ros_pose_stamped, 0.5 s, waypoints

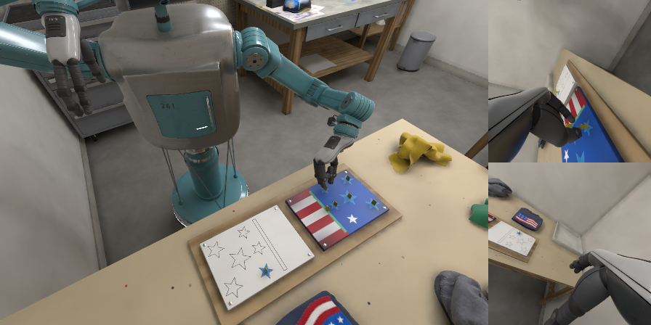R 359 -130 354, 0 0 -100, 100 0 0, 96, tips 15 -12 123, 21 106 124, 4 106 125. L 443 413 58, 43 9 -90, -44 89 -12, 4, tips 16 -33 124, 16 -61 125, 7 -43 74. Camera 826 137 615, -66 6 -75, 12 99 -2
right_pose: {position: {x: 0.3593, y: -0.1300, z: 0.3536}, orientation: {x: -0.707, y: -0.707, z: 0.000, w: 0.000}}
right_gripper: {position: 0.0960}
right_thumb: {thumb_x: 0.0150, thumb_y: -0.0120, thumb_z: 0.1231}
right_index: {index_x: 0.0212, index_y: 0.1057, index_z: 0.1242}
right_middle: {middle_x: 0.0040, middle_y: 0.1063, middle_z: 0.1253}
left_pose: {position: {x: 0.4427, y: 0.4127, z: 0.0583}, orientation: {x: -0.234, y: 0.946, z: -0.008, w: 0.225}}
left_gripper: {position: 0.0045}
left_thumb: {thumb_x: 0.0156, thumb_y: -0.0327, thumb_z: 0.1244}
left_index: {index_x: 0.0158, index_y: -0.0610, index_z: 0.1254}
left_middle: {middle_x: 0.0065, middle_y: -0.0432, middle_z: 0.0742}

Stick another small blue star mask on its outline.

right_pose: {position: {x: 0.3595, y: -0.1300, z: 0.3537}, orientation: {x: -0.707, y: -0.707, z: 0.000, w: 0.000}}
left_pose: {position: {x: 0.4425, y: 0.4127, z: 0.0407}, orientation: {x: -0.234, y: 0.946, z: -0.009, w: 0.225}}
left_thumb: {thumb_x: 0.0155, thumb_y: -0.0327, thumb_z: 0.1244}
left_index: {index_x: 0.0156, index_y: -0.0612, index_z: 0.1249}
left_middle: {middle_x: 0.0057, middle_y: -0.0433, middle_z: 0.0741}
